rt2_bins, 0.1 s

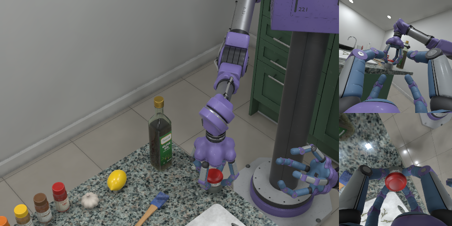R 752 -343 51, 0 0 -100, 41 91 0, 55, tips 0 -36 178, 38 1 178, 0 38 178, -36 0 178. L 686 -101 51, 22 -87 43, -53 27 81, 91, tips 0 56 179, 55 0 179, 0 -55 179, -55 0 179. Camera 1925 -311 1360, -74 -11 -66, -13 99 -2

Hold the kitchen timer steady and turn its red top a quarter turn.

0 129 129 140 131 128 127 203 128 128 128 128 128 128 128 128 128 128 128 128 128 128 128 128 128 128 136 128 128 128 128 128 128 128 128 128 128 128 128
